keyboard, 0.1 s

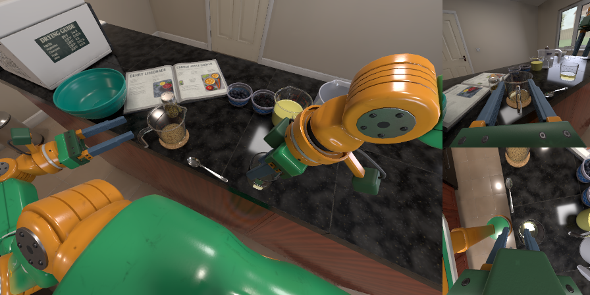R 77 310 147, -25 95 19, 66 2 75, 33. L -247 333 268, 82 5 57, 57 -1 -82, 50. Camera 459, 0 85 53, 100 0 0

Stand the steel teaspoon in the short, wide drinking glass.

R> a17 f11 w7 i1 q3 j1 x3 L> a3 r9 s1
